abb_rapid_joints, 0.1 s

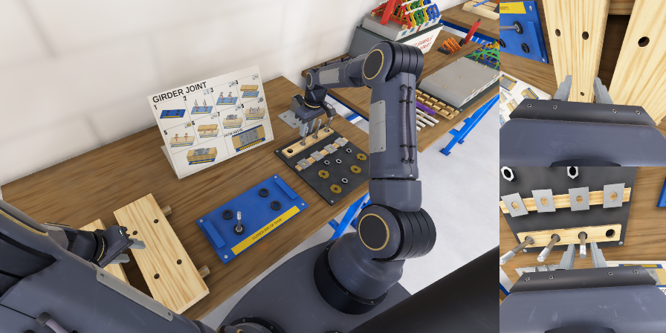R joints 22 44 -9 72 -13 56 -21, 521 -458 81, 0 0 -100, -1 100 0, 30. L joints 6 29 -19 110 26 40 136, 429 252 97, 11 -42 -90, 5 91 -42, 42. Torso joints 582. Base. Camera 43 192 760, 51 -41 -76, -59 -80 3
T_ROB_R: MoveAbsJ [21.5,44.0,-9.4,72.0,-13.3,55.6,-21.5], vmax, fine, tool0;
T_ROB_R: g_MoveTo 29.7;
T_ROB_L: MoveAbsJ [5.8,29.4,-19.0,110.4,25.8,40.5,135.7], vmax, fine, tool0;
T_ROB_L: g_MoveTo 41.9;
Set_torso [581.8];
Set_base [0.0,0.0,0.0];

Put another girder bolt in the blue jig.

T_ROB_R: MoveAbsJ [21.7,44.4,-9.4,72.1,-13.3,54.9,-21.5], vmax, fine, tool0;
